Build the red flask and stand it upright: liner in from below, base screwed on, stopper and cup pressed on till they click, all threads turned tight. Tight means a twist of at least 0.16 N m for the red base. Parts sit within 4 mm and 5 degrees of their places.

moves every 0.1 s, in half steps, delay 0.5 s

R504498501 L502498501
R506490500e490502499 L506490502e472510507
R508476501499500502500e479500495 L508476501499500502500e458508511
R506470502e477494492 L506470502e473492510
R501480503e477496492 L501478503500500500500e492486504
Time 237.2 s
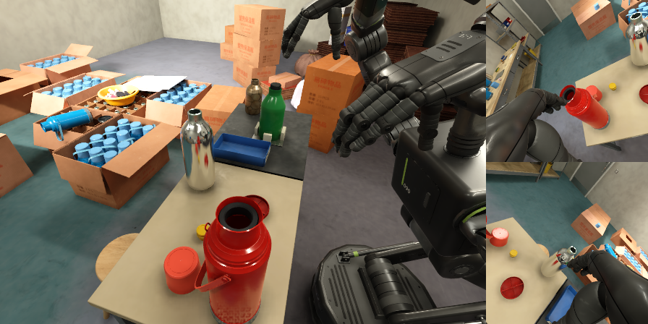C538 R543536398500600500400500503096t515488623i521606624m504606625r487607622l472604602e599537451 L550544317500600500600500497096t515512623i521394624m504394625r487393622l472396602e601548263

R497496501501500498500e479504493 L497494501e493496502
Re487508495 Le494504500
L497502501
R501496503
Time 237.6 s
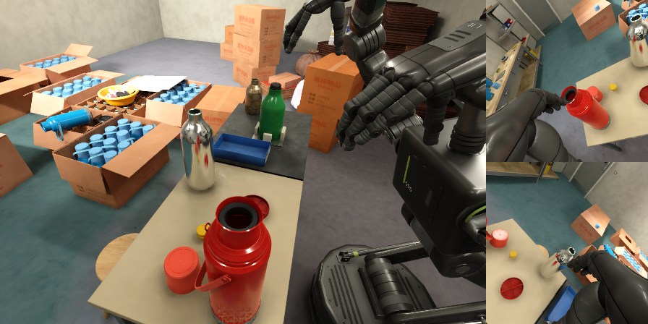C538 R544533398499600500400499503096t515488623i521606624m504606625r487607622l472604602e597537450 L551541317499600500600501497096t515512623i521394624m504394625r487393622l472396602e597549264

L506496502500500500500
Li500499500
Lt500505498i500494497m500497498r500499500
R502498501 Lt499512494i500487493m500490494r500494497l500497498
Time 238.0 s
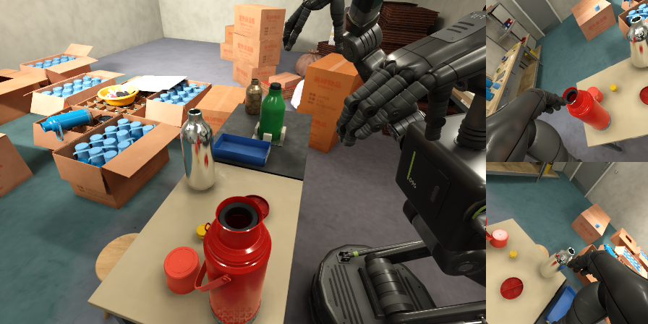C538 R543532398501600500400501503096t515488623i521606624m504606625r487607622l472604602e593537449 L550540317500600500600500497096t515512623i521394624m504394625r487393622l472396602e595547265

Lt499518489i500481488m500486491r500490494l500493495
Lt502520486i500481487m500480486r500481487l498485488
Lt499512490i500486488r500486489l498484486
Lt500506494i500492492m500491492
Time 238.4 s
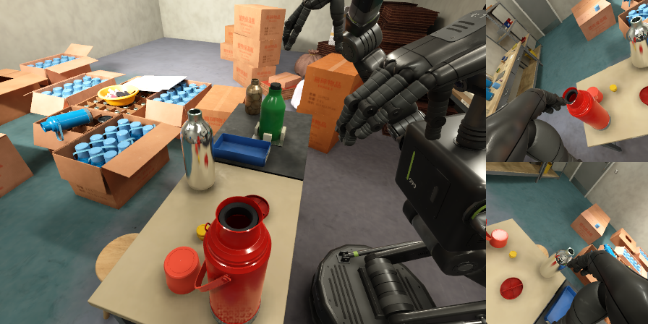C538 R544532398500600500400500503096t515488623i521606624m504606625r487607622l472604602e593537449 L551540317500600500600500497096t515512623i521394624m504394625r487393622l472396602e595547265

Lt500502497m500496497r500493494
Ll499496495
R501502503500504500500t500504501i500497501m500496500r500496500l500497502 L501498503497502503500t500497503i500506505m500504504r500504504l502504504
R498516506500514500500t500509501i500491501m500491500r500491500l500493504e506498508 L501502503494510511500t500495505i500506505m500506505r500505504e513500488
